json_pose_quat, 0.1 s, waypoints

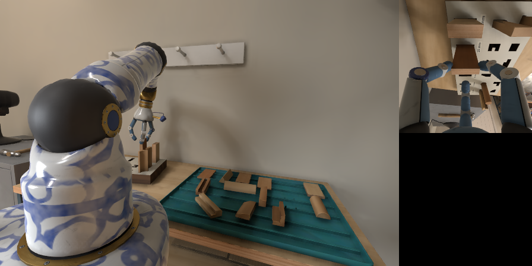R 606 311 141, -5 16 -99, -96 27 9, 48, tips 0 -35 147, 31 18 147, -22 13 145. Base. Camera -145 -261 314, 93 35 -15, 35 -93 3
{"arm": {"position": [0.606, 0.311, 0.141], "rotation": [0.030, -0.601, 0.795, 0.079], "gripper": 0.048, "thumb": [0.000, -0.035, 0.147], "index": [0.031, 0.018, 0.147], "middle": [-0.022, 0.013, 0.145]}, "base": [0.000, 0.000, 0.000]}

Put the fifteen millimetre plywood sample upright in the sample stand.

{"arm": {"position": [0.606, 0.311, 0.133], "gripper": 0.034, "thumb": [0.000, -0.029, 0.145], "index": [0.023, 0.010, 0.144]}, "base": [0.000, -0.001, -0.001]}
